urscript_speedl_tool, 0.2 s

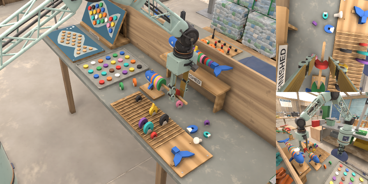R 197 921 1103, -2 100 1, -82 -1 -58, 51. Base. Camera 1027, 0 63 77, 100 0 0

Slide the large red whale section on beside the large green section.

speedl(in_tool([-0.166, 0.003, 0.007, 0.00, 0.00, 0.00]), a=5)
rq_move(196)
set_base([0.000, 0.000, 0.00])
